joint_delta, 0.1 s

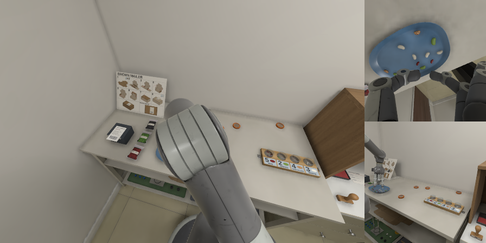R joints -79 36 -37 103 10 72 114, 352 402 77, -19 -6 -98, -27 -96 11, 19, tips 0 -23 158, 30 122 159, 0 20 160, -30 123 159. Torso joints 695. Base. Camera 9 195 764, 60 33 -73, 48 -88 0

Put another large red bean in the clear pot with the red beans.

R502541522494550461515501t500500500i500503497m500500500r500502498 B500500500
